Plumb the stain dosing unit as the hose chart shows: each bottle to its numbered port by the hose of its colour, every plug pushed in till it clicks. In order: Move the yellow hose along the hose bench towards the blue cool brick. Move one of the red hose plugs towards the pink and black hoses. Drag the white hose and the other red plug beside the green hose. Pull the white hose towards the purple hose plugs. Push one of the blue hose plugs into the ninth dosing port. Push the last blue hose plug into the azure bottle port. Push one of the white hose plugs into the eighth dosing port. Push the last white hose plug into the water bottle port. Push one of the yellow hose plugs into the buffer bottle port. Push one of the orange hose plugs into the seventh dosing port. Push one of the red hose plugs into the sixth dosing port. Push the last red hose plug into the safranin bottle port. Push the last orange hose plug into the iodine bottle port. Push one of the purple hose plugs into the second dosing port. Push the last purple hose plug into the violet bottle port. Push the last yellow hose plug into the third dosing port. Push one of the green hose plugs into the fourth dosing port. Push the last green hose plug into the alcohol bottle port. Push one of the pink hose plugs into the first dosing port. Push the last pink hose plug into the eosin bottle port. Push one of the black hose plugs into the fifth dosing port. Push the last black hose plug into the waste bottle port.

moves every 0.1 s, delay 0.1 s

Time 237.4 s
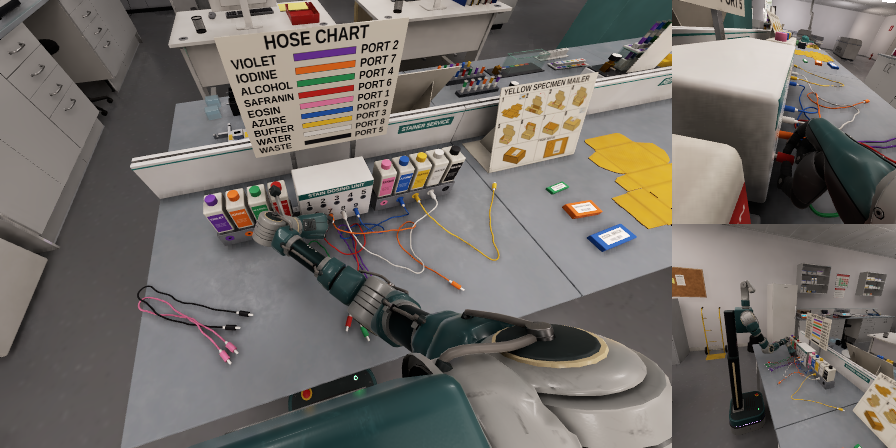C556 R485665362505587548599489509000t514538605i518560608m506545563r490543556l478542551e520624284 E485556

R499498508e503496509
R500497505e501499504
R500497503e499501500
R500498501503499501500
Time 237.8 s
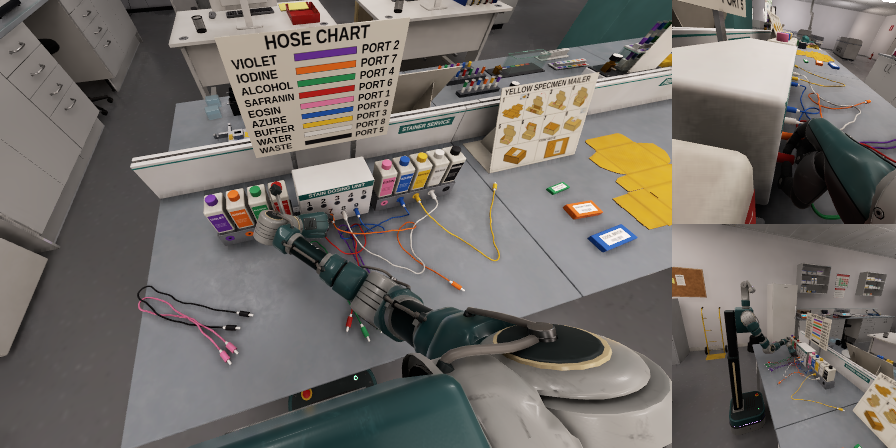C556 R486664363505587549599489509000t513538605i518560608m506545563r490543556l478542551e522624286 E485556

R500498499505498501500
R500498499505499501500
hold
R499498499501500500500
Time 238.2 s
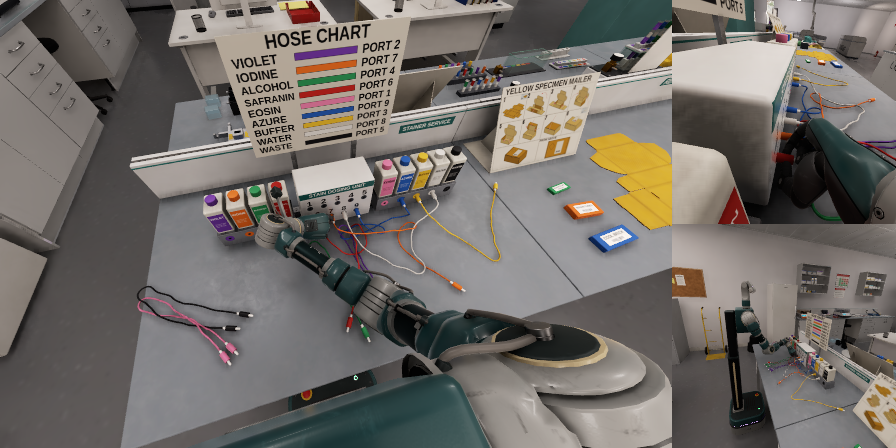C556 R486664362503585553599490510000t513538606i518559608m506545563r490543556l478542551e523625283 E485556

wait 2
Rt508523483i506476483m500500501r500500501l501499501
R499499500t506512493i503487492m500499505r500499504
Rt504497500i500501498m500498508r500498509l501497505
Rt503490501i498507500m500500506r500499506l501498507
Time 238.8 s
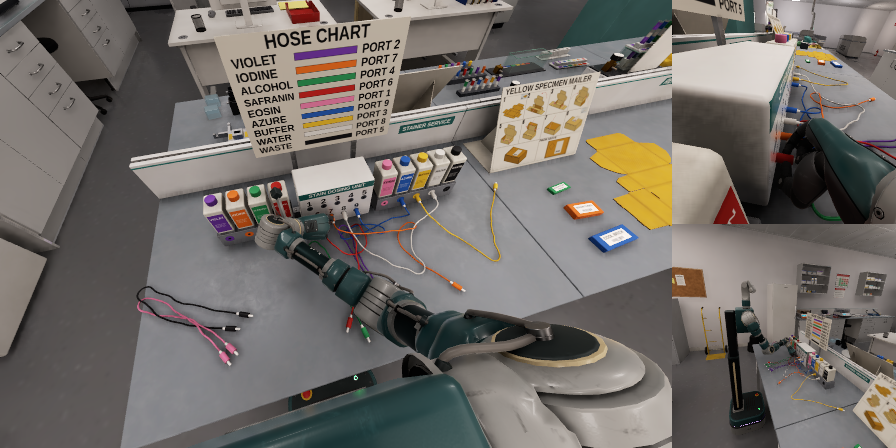C556 R486664362504585553599490510000t514538606i520559608m506545564r490542557l478541551e523625282 E485556

R498499501t503489501i493508499m500500506r500499504
R499499498m500500504r500500503l500500504
R500490494t500498500i498502500
R501481490i500499500r500500503
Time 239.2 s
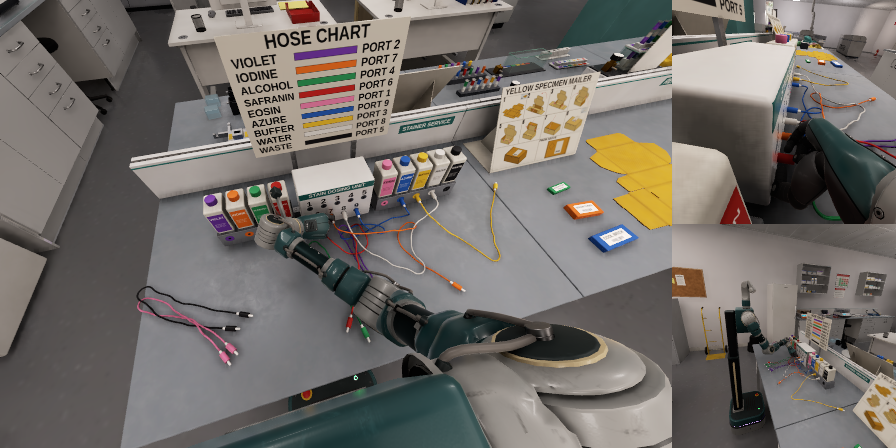C556 R486664362503585553599490510013t518527607i518567607m506544573r490541564l479539558e523625283 E485556

R503476482m500500501r500499501
R505477477i500499500
R504485482
hold
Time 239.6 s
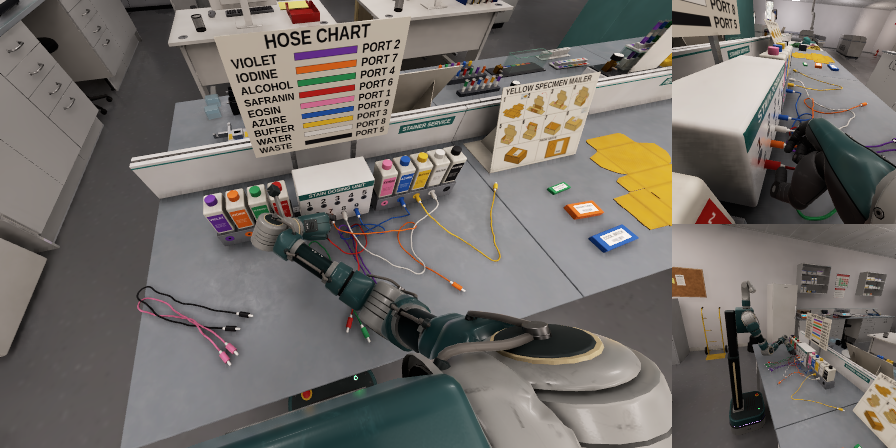C556 R487655356503585553599490511012t517528606i517566607m506543574r490540566l479539560e527627280 E485556

hold
hold
B499501500
B496509500
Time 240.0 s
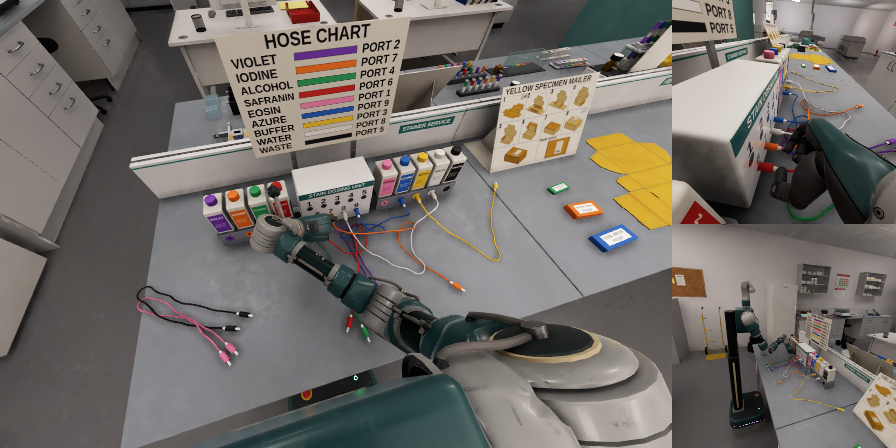C556 R487654355503585553599490510012t517528606i517566608m506543574r490540566l479539560e527627279 E485556

R499499498 B490523500
B483538500
B479546500
B479546500
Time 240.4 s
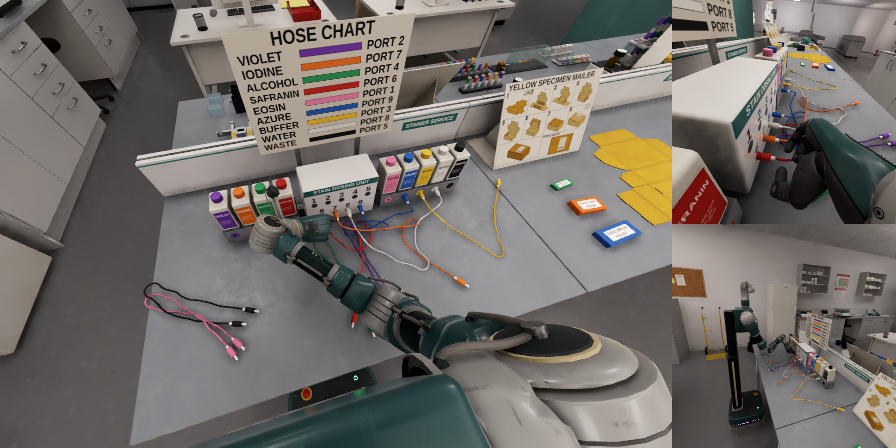C556 R486654354503585553599490511012t517528606i517566608m506543574r490540566l479539560e525627278 E485556

B483537500
B490522500
hold
hold
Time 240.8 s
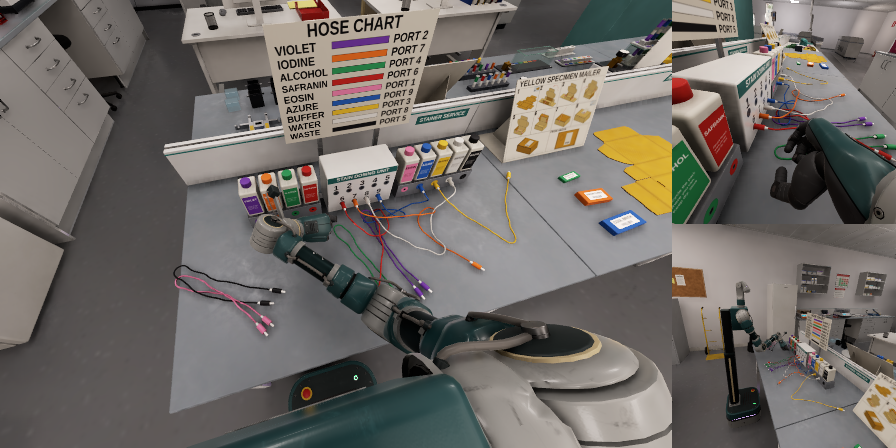C556 R488654355504584553599489510012t517528606i517566608m506543574r490540566l479539560e529627281 E485556

hold
hold
hold
hold
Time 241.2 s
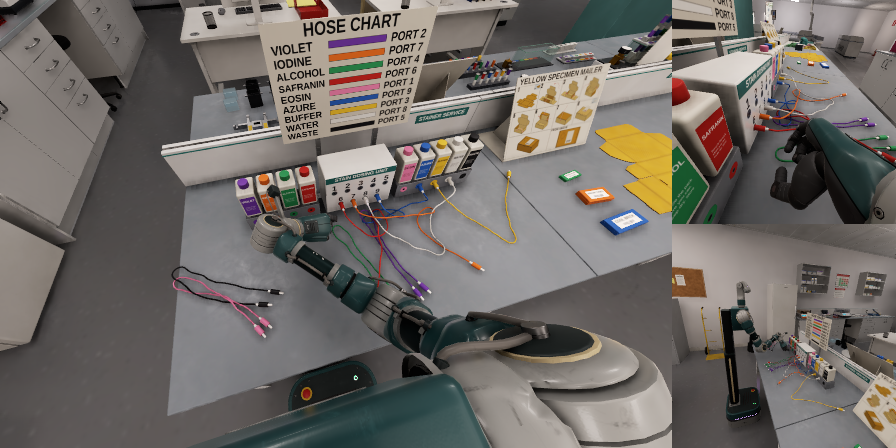C556 R487654355503585553599490510012t517528606i517566608m506543574r490540566l479539560e526627279 E485556

hold
hold
hold
R506498492500489500500t499494500i499506500
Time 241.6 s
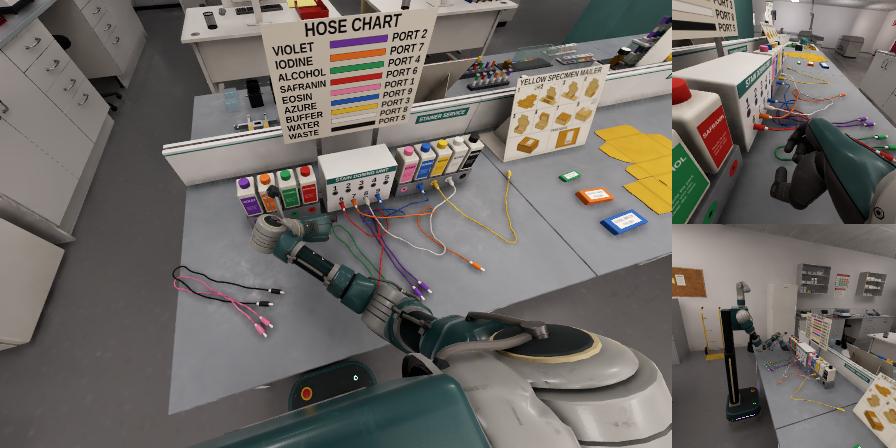C556 R487654355503585553599490510012t517528606i517566608m506543574r490540566l479539560e527627280 E485556

R513497485499478501500t498489501i499511500
R519497480499471501500t497484507i498516507
R518497482499469501500t498487510i499511509e567500487
R516499483499468500500i499508508e569492491
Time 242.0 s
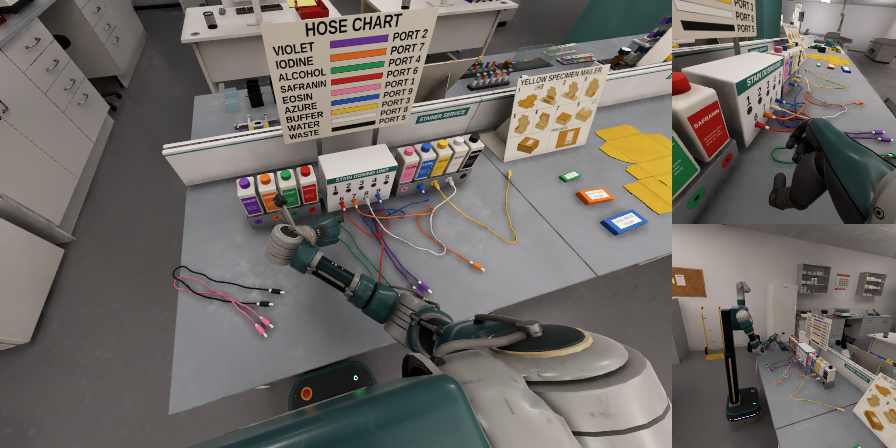C556 R491653350489585551593491534028t515517609i516577610m506543574r490540566l479539560e542630275 E485556

R515499484499468500500
R514499484498468500500
R514499484498468501500t501499500
R514499484498468501500e564465499
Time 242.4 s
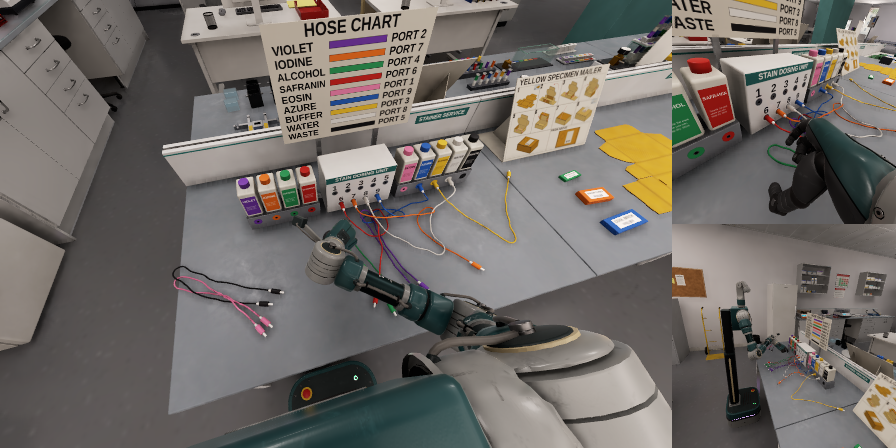C556 R496653343468586540569492572040t514509617i515585618m506543574r490540566l479539560e569625271 E485556

R514500484499468500500e561458503
R514500485499468500500
R514500486498467500500
R513499486498467499500
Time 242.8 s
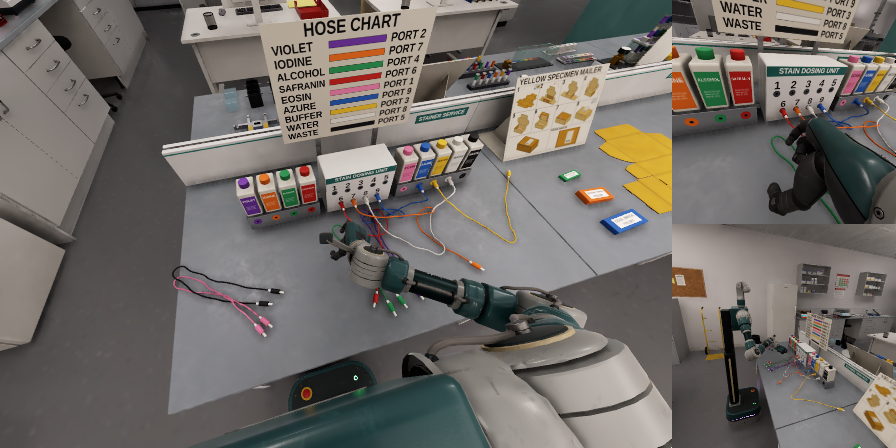C556 R501653337454587520531494595041t515508617i515585618m506543574r490540566l479539560e592610271 E485556

R513499486499468499500
R513500486499468499500
R514500487498468499500
R513500489499471499500
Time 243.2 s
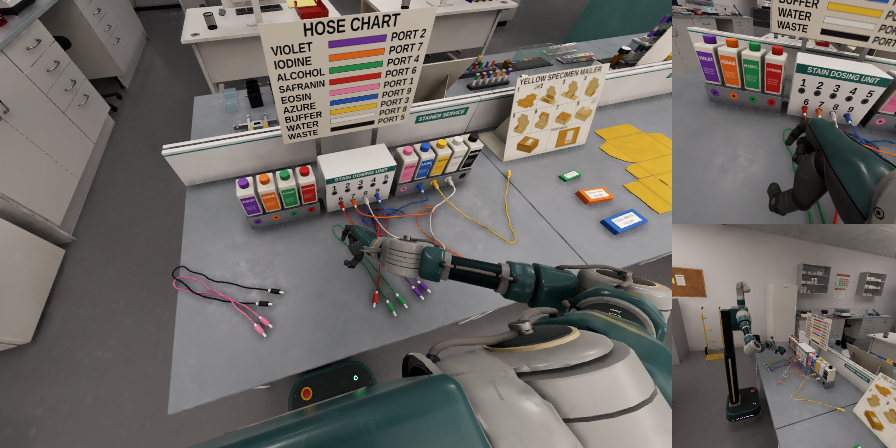C556 R506653330452588496485496599041t515508616i515585618m506543574r490540566l479539560e606590275 E485556

R511499490499475499500
R509500490499478499500
R509499492500481499500
R508500493500482499500
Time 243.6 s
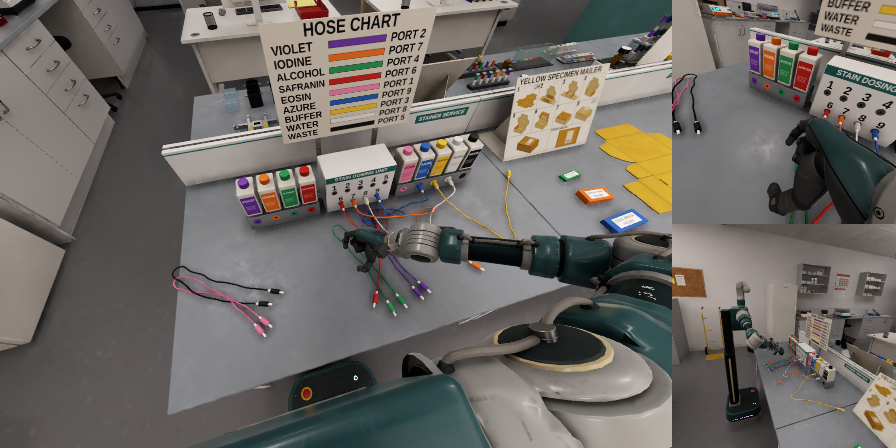C556 R511653324459588477450499587041t515508616i515585618m506543574r490540566l479539560e609575281 E485556

R507500493500483499500
R506500491500481499500
R508500488500478498500
R509500486500474499500
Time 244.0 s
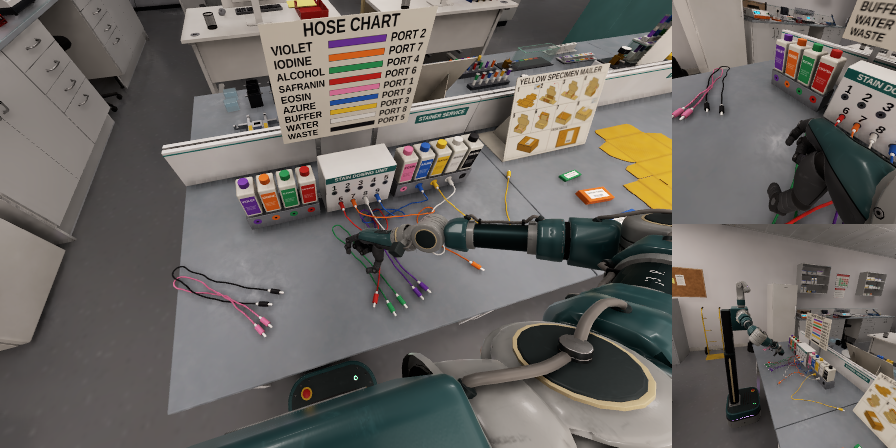C556 R515653321466589468430500572041t515508616i515585618m506543574r490540566l479539560e609569285 E485556

R511501483500471499500
R512502482500470499500
R512507484500474499500
R509512488500481499500
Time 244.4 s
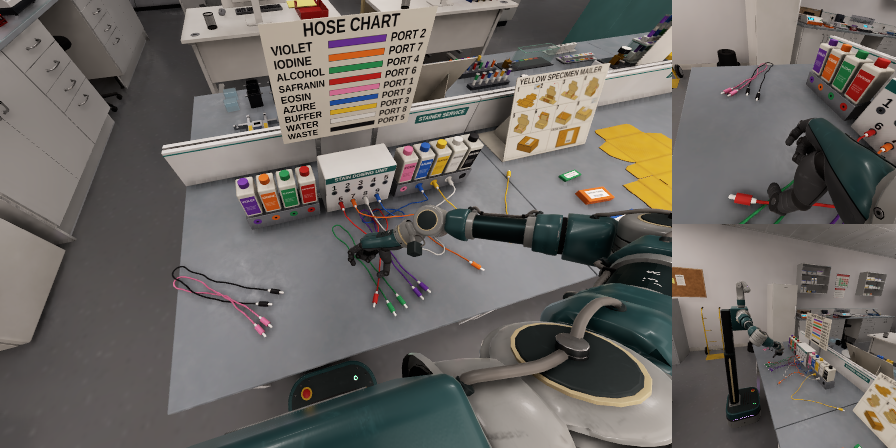C556 R520654315482589458409501541041t515508616i515585618m506543574r490540566l479539560e608571286 E485556

R504509493500490499500
R501504497
hold
hold
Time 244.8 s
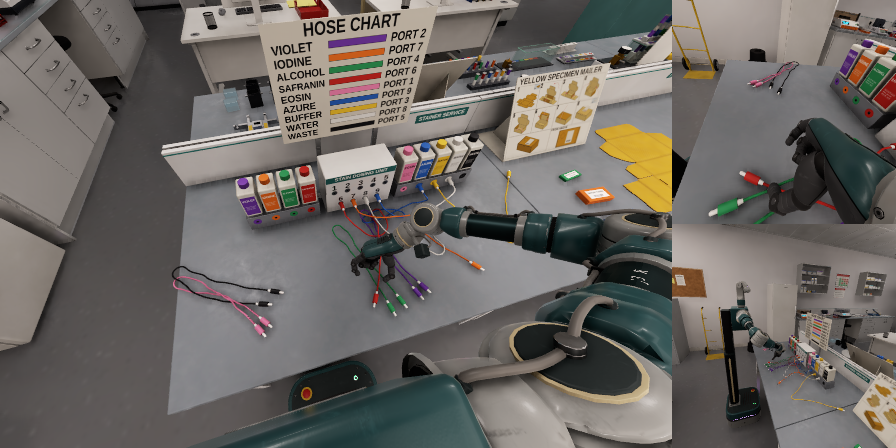C556 R523657312491589456403502524041t515508616i515585618m506543574r490540566l479539560e607573287 E485556

hold
R498507488500503500500
R497515477500505500500
R498519475500505500500
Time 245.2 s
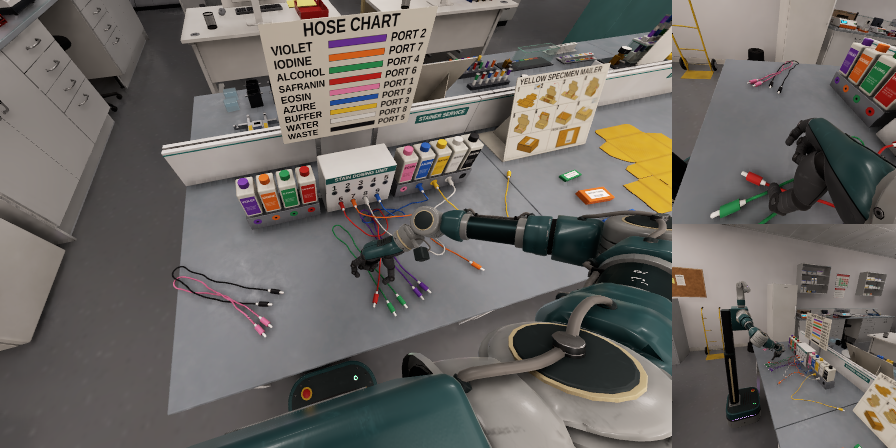C556 R523659309489589455404502526041t515508616i515585618m506543574r490540566l479539560e607573286 E485556

R498518483501504500500
R499517491
R499515496
R497511500
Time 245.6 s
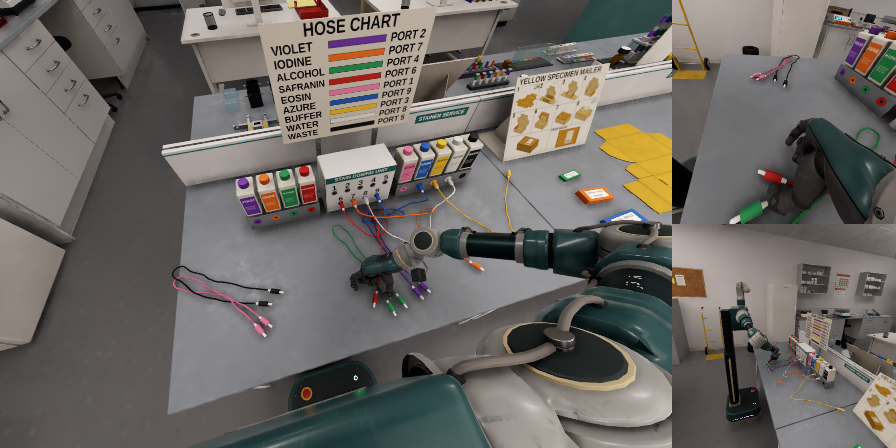C556 R523666304487589456405502531041t515508616i515585618m506543574r490540566l479539560e607576285 E485556

R495507500
R496504500
hold
R499500499
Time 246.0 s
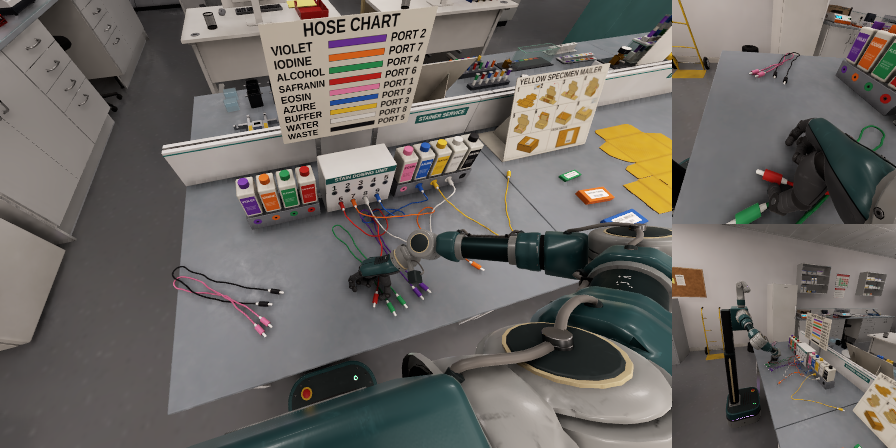C556 R522669304487589457405501531040t515508616i515584617m506543574r490540566l479539560e606578285 E485556

hold
Rt500503496i500498496
R499501498t501509490i501492490
R499503498t501512491i501489491
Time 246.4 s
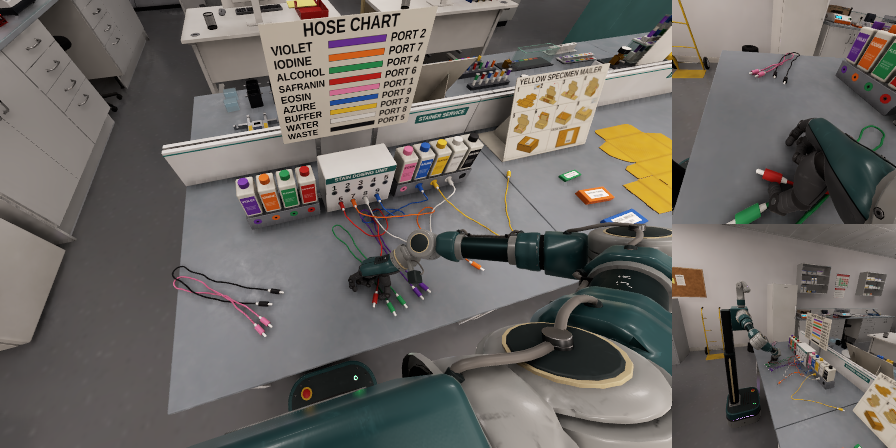C556 R522669304487589457405501531037t515510614i515583615m506543574r490540566l479539560e606578285 E485556

R499504498t501511494i501490495
R499504498t501509498i501491499
R499503498t501508500i501495500
R499503498t500504500
